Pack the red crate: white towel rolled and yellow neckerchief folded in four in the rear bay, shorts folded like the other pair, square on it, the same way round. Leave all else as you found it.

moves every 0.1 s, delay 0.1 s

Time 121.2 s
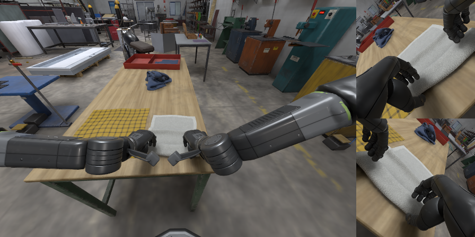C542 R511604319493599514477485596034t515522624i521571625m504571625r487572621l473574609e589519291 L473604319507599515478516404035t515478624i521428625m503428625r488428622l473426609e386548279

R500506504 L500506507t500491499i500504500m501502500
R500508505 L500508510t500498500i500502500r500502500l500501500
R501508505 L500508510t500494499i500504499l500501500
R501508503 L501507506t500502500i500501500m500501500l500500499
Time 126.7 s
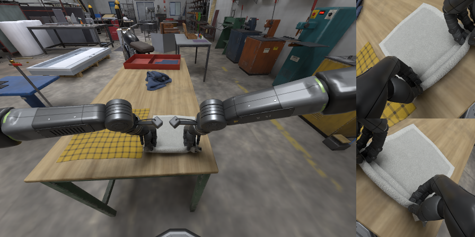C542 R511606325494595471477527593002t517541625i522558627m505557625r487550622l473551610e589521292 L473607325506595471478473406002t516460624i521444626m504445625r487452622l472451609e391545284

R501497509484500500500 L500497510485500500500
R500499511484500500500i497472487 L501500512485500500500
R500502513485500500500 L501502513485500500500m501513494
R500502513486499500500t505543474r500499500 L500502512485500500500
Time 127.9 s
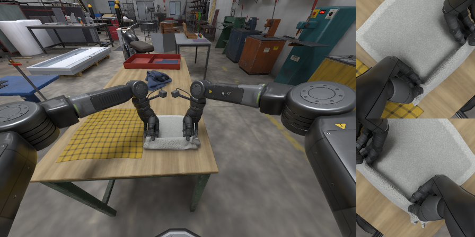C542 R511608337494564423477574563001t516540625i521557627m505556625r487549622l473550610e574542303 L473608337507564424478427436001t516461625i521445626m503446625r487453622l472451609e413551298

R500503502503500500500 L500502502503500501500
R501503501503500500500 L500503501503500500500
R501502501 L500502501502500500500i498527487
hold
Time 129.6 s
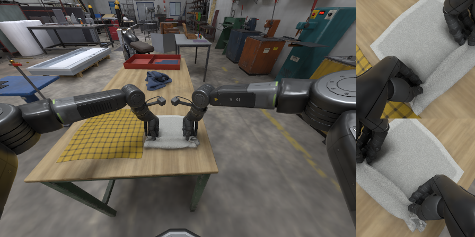C542 R511611341494585448477549584001t517541625i522558627m505557626r487548622l473550610e581534300 L473611341507586449478451416000t516461625i521444627m501447626r487453622l472451609e404549293

Lt505454474
hold
R501499499502500500500t504541476i497473487m499487493r500501500 L500499499502500500500t505457476i498528487m504512494r500499500
R501499500505500500500t502525488i498484493m499495496r500506500l499505500 L500498500506500500500t502474487i499515493m503505496r500493500l499494501
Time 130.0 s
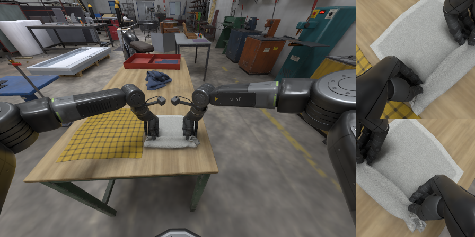C542 R511610341494585448477549584001t517541625i522558627m505557626r487548622l473550610e581534299 L473611341507586449478451416000t516460625i521444627m501448626r487453622l472451609e404548293

R500499501508500500500t499500497i499501498m500504498r500513500l499512500e502490496 L500498501509500500500t500499497i500498499m502493499r499482502l499487501
R500498502510500500500t499487499i499509499m501509499r500518501l499514500 L500498502510500501500t498512499i500489499m501488499r500484500l500485500
R500498503510500500500t499485500i499507498m500508500r500511500l500511500 L501498503508500500500t498514499i499490498m501489499r501489499
R500498505t499486501i500506499m500506501l501507500 L501498505505500500500t498514500m501492499l501493499
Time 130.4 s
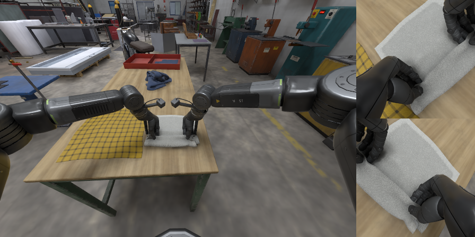C542 R511610342494590457477541588009t516537623i521562626m504562625r487561622l472561610e582530298 L473611342507590458478460411008t516462624i521439627m503440625r486438623l471439610e401547292

R500499506503500501500t499491501i500501500m500502501 L501498506503500500500t499505500i500499499m500498500
R500499507t499495500m500499500 L500499507t500500501i500501500
R500499507501500500500t500501500i500501500m500499500 L500499507501500500500t501495500i500500501m500499500r500503500l500502500
R500498507501500500500t500508499i500499499m500499499r500496500l500496500 L500498507501500500500t501488497i500503499m500501499
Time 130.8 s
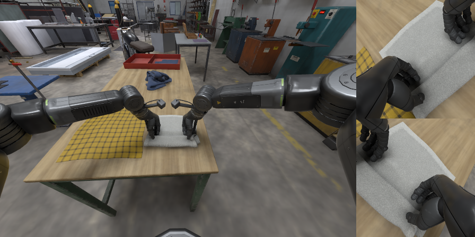C542 R511610344493592462477536590028t515523624i521566625m504567626r487566622l473568610e582530298 L473611344507592462478465409026t515474624i521433625m504433625r488434622l472432609e401547292

R500498506502500500500t501514498i500496499m500498499 L501498507502500500500t502483495i500507498m500504499r500503500l500503500
R501499507t501518496i500493499m500496499 L501499507t501489497i500505498m500503499
R500499506 L501499505t500496500i500502500
R500499503501500500500t500505499r500498500l500498500 L500499503501500500500t499514504i500495502m500498501r500496500l501496500
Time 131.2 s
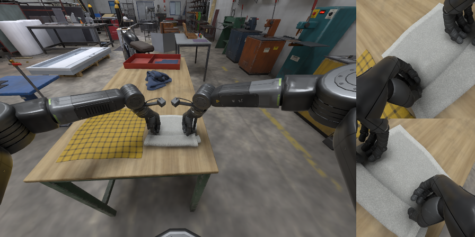C542 R511610348493593464477534591012t516537622i521562624m504564624r487562622l472564610e581531299 L473610348507593464478466409006t516459620i521439624m504436624r488437622l472435609e403547293

Rt499487503i500505501m500503501r500502500l500502500
Rt499485504r500505500l500505500 Li500497501r500497500
hold
Rt500496501
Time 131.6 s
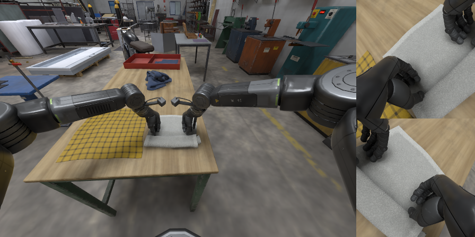C542 R511610349494593464477533591013t515535623i521563625m504564625r487562622l472564610e581531299 L473610349507593465478467408021t515470624i521435625m504434625r488434622l473432609e403547293

hold
hold
R501493498503500500500t500497500i500503500m500503500r500503500l500503500 L500493498503500500500t500503500i500497500m500497500r500497500l500497500
R501487497506500500500t500492500i500509500m500509500r500508500l500508500 L501487496506500500500t500508500i500492500m500492500r500492500l500492500
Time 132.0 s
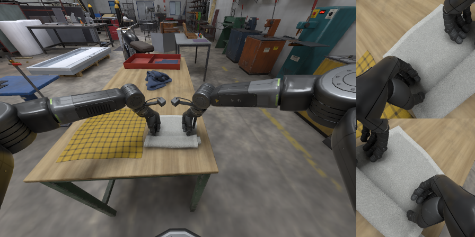C542 R511610349494593465477533591022t515528625i521565625m504565625r487566622l472568610e581531299 L473610349507593465478467408024t515472624i521434625m504434625r488433622l473431609e403547293

R500483496507500500500t500492500 L501483496508500500500i500492500
R500484495508500500500 L501484495508500500500e493490494
R500489492509500500500 L500488492509500500500
R501493487511500500500 L500493487510500500500
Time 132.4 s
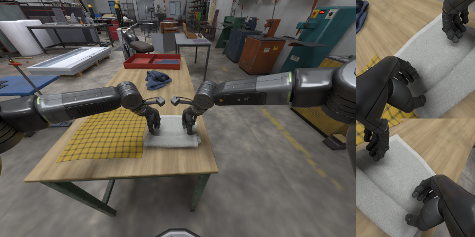C542 R511605348494596473477525594038t515520625i521574625m504574625r487574622l472576610e583526296 L473605348507596474478476406039t515480624i521426625m504426625r488426622l473424609e400544290

R501496484511500500500 L500495484511500500500
R500495483511500500500e510496494 L500495483511500500500
R500496483511500500500 L500495484511500500500
R501496484511500500500 L501497484511500500500
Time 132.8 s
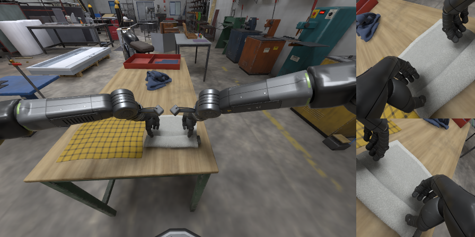C542 R511603343494599488477510597039t515520624i521574625m504574625r487574622l472576610e586520293 L473603343507599489478490403039t515480624i521426625m504426625r488426622l473424609e395543286

R501498485511500500500 L501499485511500500500
R500500486511500500500 L500501485510500500500
R500502485510500500500 L500502486510500500500e495502495
R501502486509500500500 L500501486510500500500e495502495
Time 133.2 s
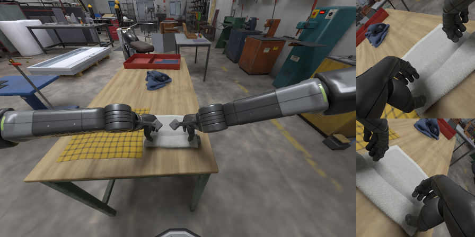C542 R511603337493600506477493597039t515520624i521574625m504574625r487574622l472576610e589520291 L473603337507600506478507403039t515480624i521426625m504426625r488426622l473424609e391544283

R501502486510500500500 L501501486510500501500
R500502487509500500500 L501502486509500500500
R499501491506500501500 L501501491506500500500
R500499496 L500500496
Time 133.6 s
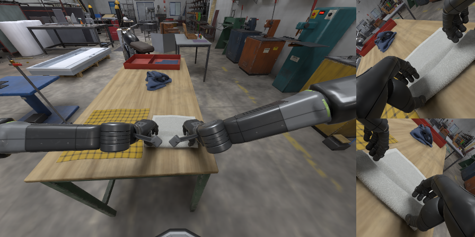C542 R511604333493598517477482596039t515520624i521574625m504574625r487574622l472576610e590523292 L473604333506598518478519404039t515480624i521426625m504426625r488426622l473424609e388546282

hold
hold
R501503499501500499500 L501502499501500500500
R500506499503500500500e495505504 L501505499503500500500
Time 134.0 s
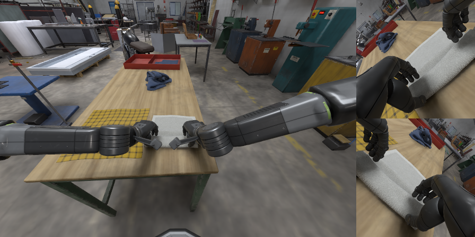C542 R511604333493598519477480595039t515520624i521574625m504574625r487574622l472576610e590523292 L473604333506598520478521405039t515480624i521426625m504426625r488426622l473424609e388547281

R500508498504500500500 L500508499504500500500
R500508498504500500500 L500508499504500500500
R501510499 L500509499
R500511499 L501511499
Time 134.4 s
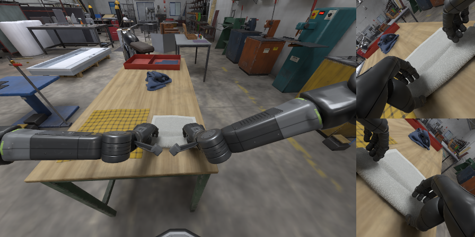C542 R511607333493597523477476594039t515520624i521574625m504574625r487574622l472576610e589526294 L473607333506597524478525406039t515480624i521426625m504426625r488426622l473424609e388550282

R500512499 L501511499
R500511499 L500511499
R501507499 L500506499
L500502499
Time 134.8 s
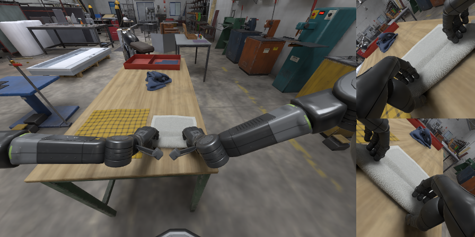C542 R511612333493597524477475594039t515520624i521574625m504574625r487574622l472576610e588530296 L473613333507597525478526406039t515480624i521426625m504426625r488426622l473424609e388553282

hold
Lt500501500
Rt500499500 Li500501500
Rt500506500i500496500m500495500r500494500l500497499 Lt500495500i500505500m500504500r500505500l500506500
hold
Ri500496500m500495500r500494500l500496500 Li500506500m500504500r500505500l500505500
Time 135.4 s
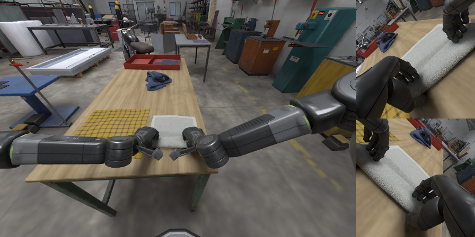C542 R511613333493597524477475594034t515523624i521573625m504572625r487571622l472574609e588530296 L473613333506597525478526406035t515478624i521428626m504428625r488428622l473427609e388553282

Rt500504500i500496500m500495500r500494500l500495500 Lt500496500i500506500m500504500r500505500l500505500
Rt500504500i500496500m500495500r500494500l500495500 Li500506499m500504500r500505500l500505500
Rt500504500i500495500m500495500r500493499l500495500 Lt500496500i500507499m500504500r500506500l500505500
Rt500504500i500495500m500494500r500493499l500495500 L500500499t500496500i500506500m500504500r500506500l500505500
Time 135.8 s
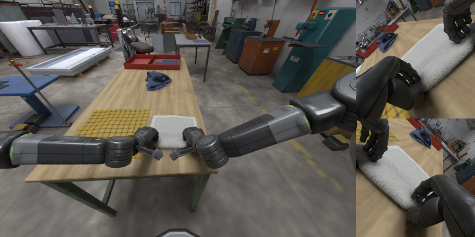C542 R511613333493597524477475594025t515528624i521569625m504567626r487564622l472568609e588531296 L473613333507597525478526406026t515473624i521433625m504432625r488434622l473434609e388554282

Rt500504500i500495500m500494500r500494499l500495500 Lt500496500i500505500m500504500r500506500l500504500
Rt500504500i500494500m500494500r501494500l500495500 Lt499496500i500506500m500505500r500506500l500504500
Rt499505500i500494500m500493499r501495500l500495500 Lt499496500i500508499m500505500r500506499l500504500
Rt499505500i500493500m500493499r500494500l501495500 Lt500495500i500508499m500505500r500507499l500504500
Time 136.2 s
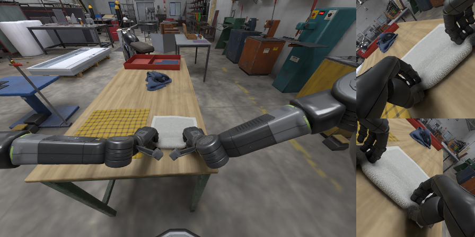C542 R511612333493597525477475594017t516532625i521564626m504563626r487558622l472562609e588531296 L473613333507597525478526406017t515469624i521437626m504437625r487441622l472439609e388554282

Rt499506500i500492500m500497499r500494499l501495500 Lt500495500i499508499m500505500r500506499l500505500
Rt499507499i500491499r500494499l500495500 Lt500494500i499508499m500506500r500505500l500505500
Rt499508499i500489499r500493499l500495500 Lt500493500i500503499m500506500r500505500l500505500
Rt499506499i500494498l500495500 Lt500497499m500507499r500506500l500505500
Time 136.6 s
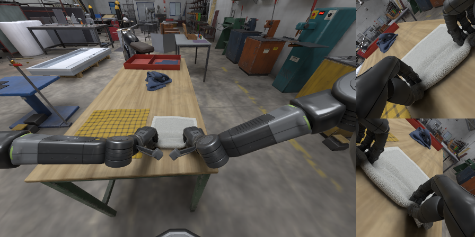C542 R511612333493597525477474594010t516536625i521560627m504561626r487553622l472555609e588530296 L473612333507597525478526406011t515466626i521441627m504440627r487446622l472445609e388553282

Rt500519493i499485494m500493497r501497499l500497500 Lt500489497i500509498m500505498r500504499l500503500
Rt503535483i498477490m501488495r502494497 Lt502472489i499519494m501509495
Rt505544474i497471487m501485494r502492496 Lt505459479i498526489m501513493
Rr501494497 Lt505456475i497527487m501514493
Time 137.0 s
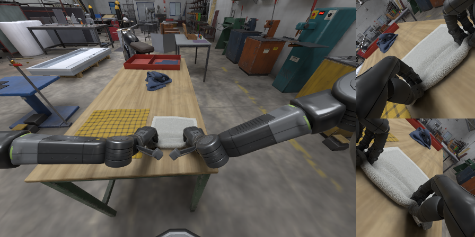C542 R511612333493597525477474594004t516539625i520558627m504559625r488550622l472551609e588530296 L473612333507597525478526406006t516463625i522444627m504442626r487449622l472449609e388553282

Ri499471486 Lt505457475
hold
Rt505543474i498470486m501487494l500499500
R502501499i498470486 L499501499
hold
Rm500487494
Rt505544474 L499501499
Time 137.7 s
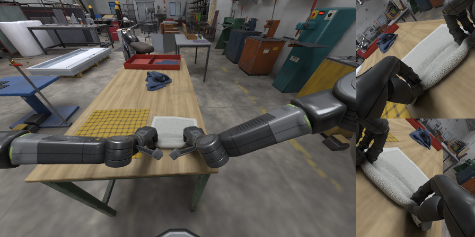C542 R511612333493597525477474594004t517539625i521557627m504557625r488548621l472550609e588530296 L473612333507597525478526406004t516462625i521443627m504442626r487449622l472449609e388553282

R501501498 L499500499
Rm501486494l500499500
R501500499
hold
Ri497470486 L500500499
hold
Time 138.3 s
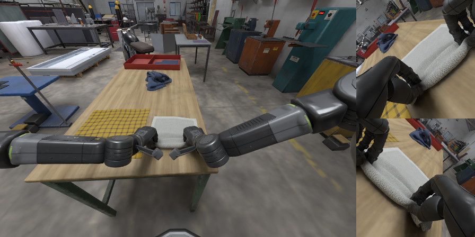C542 R511612333493597525477474594003t517539625i522557627m503557626r488548621l472549609e588530296 L473612333507597525478526406004t516462625i521443627m504442626r487449622l472449609e388553282

hold
R502498500493500500500t505545474i497470486 L499498501493499500500
R502495501487500500500 L499495502487500500500e504483502
R502493502483500500500 L500492503483500500500
R502492503483500499500i497469485m501486493e500487494 L500492502483500500500m501514493r501502500
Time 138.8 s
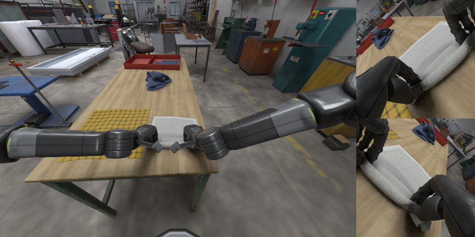C542 R511611333493599514477485596003t517539625i521557627m503557626r488548621l472549609e589527295 L473611333507599514478515404004t516462625i521443627m504442626r487449622l472449609e389550283

R502491503483500499500e503491495 L500491502483500500500
R502491503483500500500t505546473e501495497 L500491503483500501500
R501491505483500500500 L500490506484499501500
R501491508483500500500 L500491508484499500500
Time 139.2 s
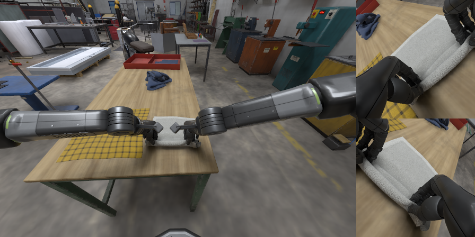C542 R512608333493599490477508597003t517538625i522556627m502556626r488547620l472549609e589523293 L473608333506599490478492403004t516462625i521444627m504443626r488450622l472449609e391544284

R500491510484500500500 L500492509484500500500
R500492510484500500500 L500492510484500500500
R501492510484500500500 L500492510484500500500
R501493510484500500500 L500493510484500500500
